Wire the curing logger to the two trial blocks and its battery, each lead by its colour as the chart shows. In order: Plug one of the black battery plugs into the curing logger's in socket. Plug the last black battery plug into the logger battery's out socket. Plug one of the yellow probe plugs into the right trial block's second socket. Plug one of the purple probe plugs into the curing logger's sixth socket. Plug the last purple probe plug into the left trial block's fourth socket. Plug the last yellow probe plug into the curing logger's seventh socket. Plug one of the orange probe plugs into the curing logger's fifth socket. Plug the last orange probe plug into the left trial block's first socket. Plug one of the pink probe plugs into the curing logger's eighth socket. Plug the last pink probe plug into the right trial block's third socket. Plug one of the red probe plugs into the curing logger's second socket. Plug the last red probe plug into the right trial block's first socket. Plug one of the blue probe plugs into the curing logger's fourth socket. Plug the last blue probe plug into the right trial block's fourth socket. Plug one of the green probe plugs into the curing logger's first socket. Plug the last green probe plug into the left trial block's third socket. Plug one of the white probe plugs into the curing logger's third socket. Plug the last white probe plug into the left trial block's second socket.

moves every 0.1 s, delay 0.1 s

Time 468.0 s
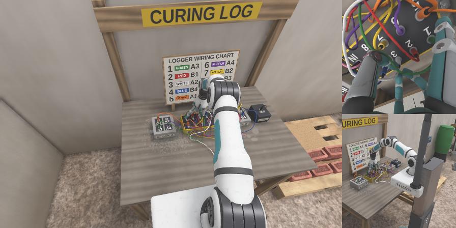C549 R553715440500600500482500598017t500483632i607465634m510513632r490513632l393465634e547597355

R503447492500497500500t500496501m502503501r498504501l496499496
R507459479500492500500t500492500m505507500r495507500l496499496
R510478464499487500500t500490500m506509500r494508500l498499498
R513494453499483500500t500493500r495506500
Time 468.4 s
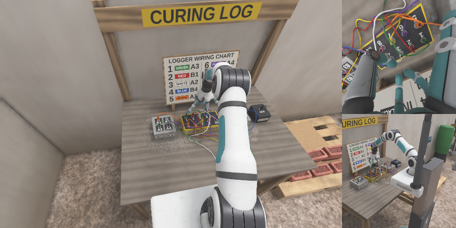C549 R555697434500600501474499597028t500477633i613464629m513517632r487518632l388464630e548580350

R514501448500479500500
R516505444500474500500
R517505441499471500500t500503500m499498500r501498500
R517506439499468500500t500506500m497496500r503496500
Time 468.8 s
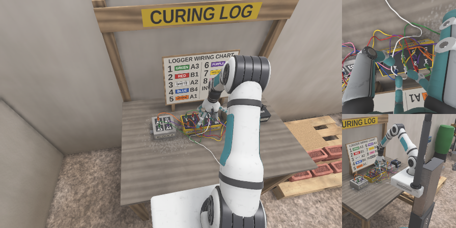C549 R561698412500600501442499582040t500472633i613464629m516523633r484522633l387463629e551565340

R517506439499466500500
R517506438499465499500t500504500m497496500r503496500
R517506439500465499500t500503498i498500501m498497498r502497498l501500501
R517505439500465500500t500501500i500499500m500499500r501499500l500501500
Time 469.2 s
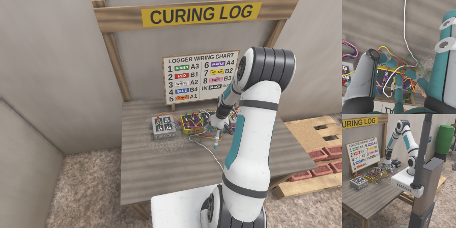C549 R568701385500600501410500543028t500478633i613464629m513518633r487518633l387463629e555554331

R517505439499465500500t500501499i499500500m499498499r501498499
R517506439499467500500t500505497i496502504m497495497r503496497l503501502
R517507439499469500500t500500501i501500500m500500501r500500501l497499497
R517509440500471500500l496498496
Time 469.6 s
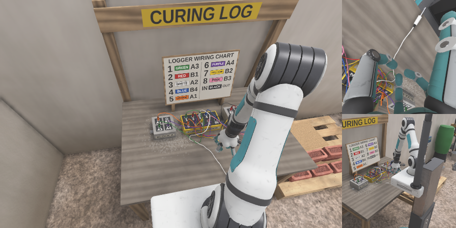C549 R576703359499600500400499494021t500482630i610464631m511515631r489515631l391465633e560548322

R516514444500475499500t500497502l496498496
R511528461499481499500l497499497
R505539480499486500500
R502530493500492500500l497499497
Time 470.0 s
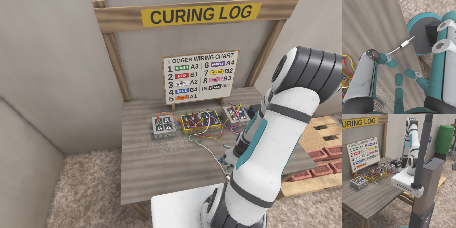C549 R581710340500600500407500463026t500479632i612464630m512517633r488516633l389464631e569549320

R501512498
hold
R500499498500500500500
hold
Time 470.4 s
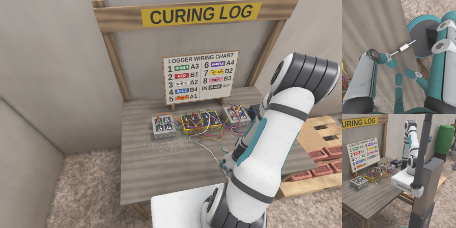C549 R581719338500600500410500457026t500479632i612464630m512517633r488517633l388464630e574555324

hold
R503516494
R507533488501501499500
R508539487501502500500
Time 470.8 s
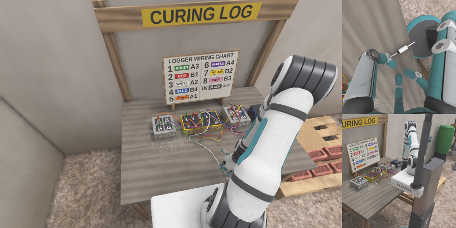C549 R583723336500600500410500457026t500479632i612464630m512517633r488517633l388464630e576557326

R507536489500502500500
R505531492
R503525495
R500516498500500500500
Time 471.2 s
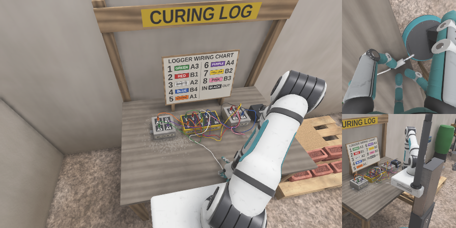C549 R585737333500600500409500459026t500479632i612464630m512517633r488517633l388464630e585573333

R499509499
R500504499
R500503499
hold
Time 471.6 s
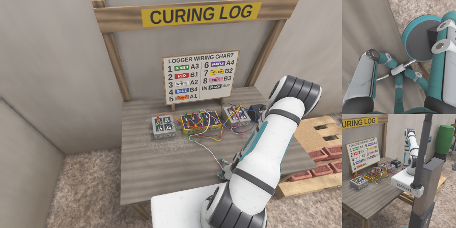C549 R585743332500600500409500459026t500479632i612464630m512517633r488517633l388464630e587578335

hold
Rt500501500m499499500r501499500l499500499
Rt500504500m497496500r503496500
hold
Rt500504501
Rt500504501m497496501r503497501l498499498
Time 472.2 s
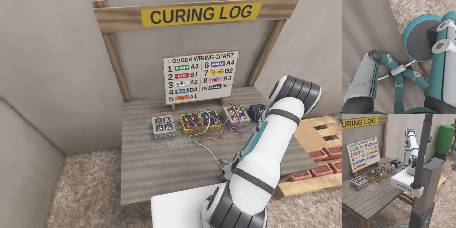C549 R585743332500600500409500459018t500483632i612464630m510514632r490513632l389464631e587578335

Rt500504501r503497501
Rt500499500m500501500r503496500
Rt500502498i500500499m499499498r501499498
Rt500505496i498501502m498497496r502497496l502501502
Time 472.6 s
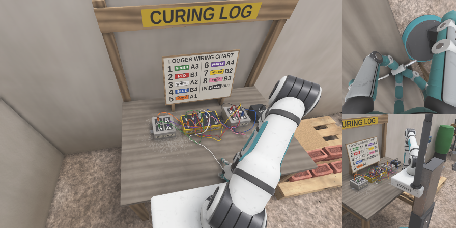C549 R585742332500600500409500459014t500484633i612464630m509512633r492511633l388464630e587578335

Rt500507495i495502504m497495496r502497496l505502505
Rt500506496i494502505r502496497l508502507
Ri494502505l507502506
Ri496501503m498496498l507502506
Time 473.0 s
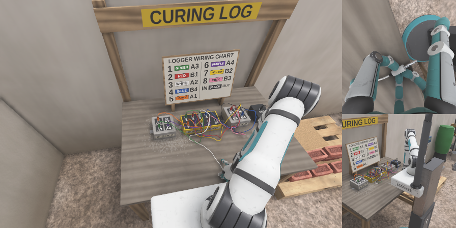C549 R585743332500600500409500459012t500486631i603467637m508512631r493511631l391465633e587578335

Rl508502506
hold
R499498498
R499487498
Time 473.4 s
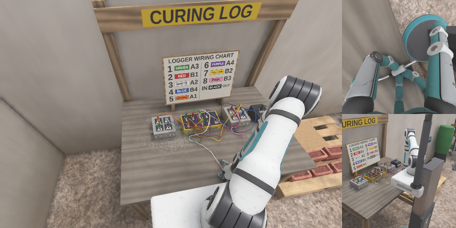C549 R585743332500600501409500459012t500486631i601467639m508511631r493511631l393465635e587578335

R500474499499501500500i499500501r501495497l506502505
R500461500500508500500l506502504
R498452500501516499500
R489448502500525500500
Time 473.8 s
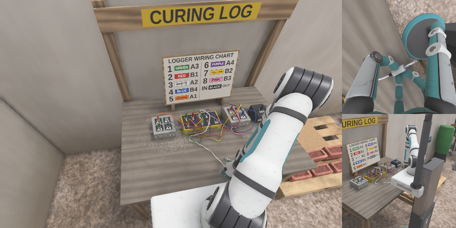C549 R585730332500600501406500467012t500486631i599468640m508511631r492511631l401467641e584568330

R479452507499531501500m499495497l502501501
R468467512499534501500l503501501
R462483515499534501500
R464494515499529500500l504502502
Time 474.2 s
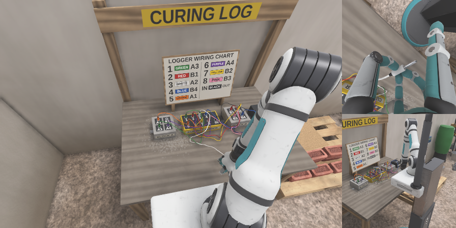C549 R575713336500600500401500512012t500486631i598468641m508511631r492511631l405469643e569550321

R470498512498525500500l505502502
R474499510497524500500
R475500510497523499500
R476500510497522498500
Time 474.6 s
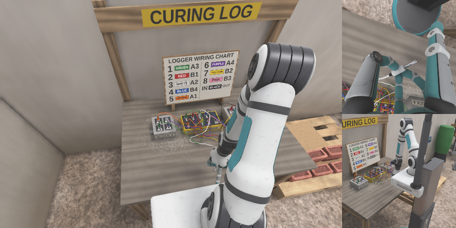C549 R562712342500600497413502549012t500486631i598468641m508511631r492511631l411471645e558549324

R476499509497522498500
R473499510497525497500
R468499512496531496500
R465499514495534495500
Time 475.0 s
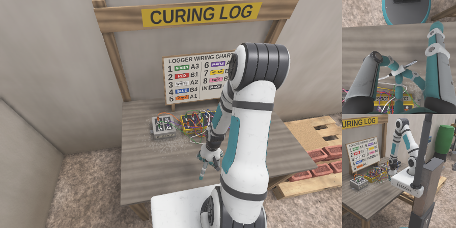C549 R550712346503600491436509576012t500486631i598468641m508511631r492511631l411471645e548550328

R465500514495535494500
R465500514495534493500
R465499514495534493500
R465498514495534492500
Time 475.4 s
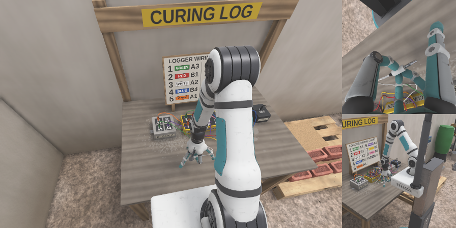C549 R537712352506598482478519596012t500486631i598468641m508511631r492511631l411471645e536553331

R465499514495534490500
R464499514495533489500
R463499515495533488500
R462499516495533487500
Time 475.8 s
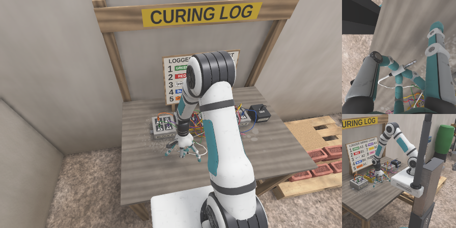C549 R519711359509595469536526590012t500486631i598468641m508511631r492511631l411471645e526559335

R461499516496532486500
R458499517496531485500
R455499518496531485500
R454501520497529485500
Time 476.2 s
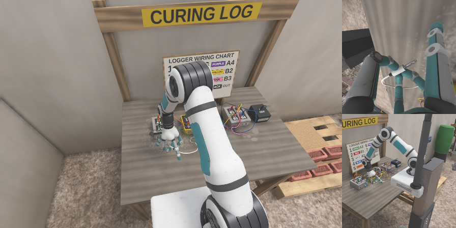C549 R503711365512590459574519565012t500486631i598468641m508511631r492511631l411471645e515569339

R456502523497526485500
R465506526498519488500
R477511529499512493500
R487515526500507497500
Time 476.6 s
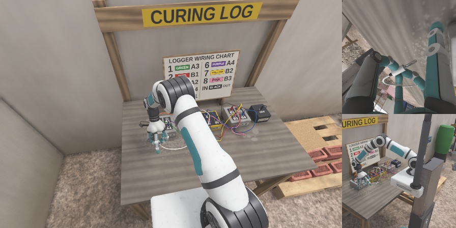C549 R483713377515585449595501530012t500486631i598468641m508511631r492511631l411471645e506584344

R494518522m500495498r501495497
R498518515
R499516508
R499509505502500501500
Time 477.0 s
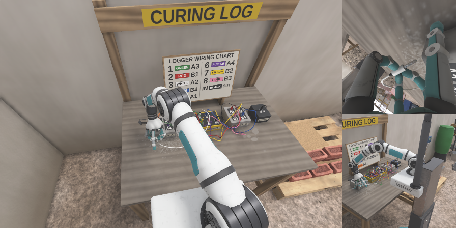C549 R480721385514584448597500526012t500486632i598468641m508511632r492511631l411471645e505599348

R499501507504500501500
R499494509508500502500
R500491507511500503500
R500490506514500504500
